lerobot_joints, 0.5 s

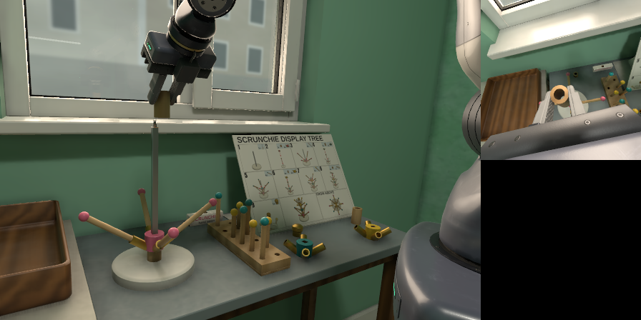R joints -14 24 92 -48 34 -111, 603 36 363, 65 -27 -71, -38 -92 0, 27. Torso joints 528. Camera 178 498 357, 47 -87 -17, -87 -48 5
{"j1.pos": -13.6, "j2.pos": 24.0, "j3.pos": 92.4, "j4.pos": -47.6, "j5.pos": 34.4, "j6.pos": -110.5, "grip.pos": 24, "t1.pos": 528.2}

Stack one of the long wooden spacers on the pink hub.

{"j1.pos": -11.2, "j2.pos": 28.4, "j3.pos": 88.6, "j4.pos": -47.8, "j5.pos": 32.2, "j6.pos": -111.6, "grip.pos": 0, "t1.pos": 528.2}
